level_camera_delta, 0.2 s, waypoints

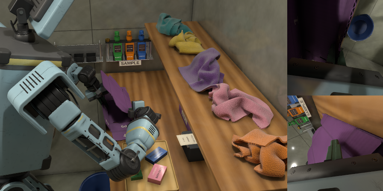R -52 871 1337, -37 38 85, 6 92 -39, 0. L -190 921 1451, 39 92 8, -90 40 -17, 3. Base. Camera 937, 0 51 86, 100 -1 0

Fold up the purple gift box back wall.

R495512499493501498501 L498500500505500474503 B500500500
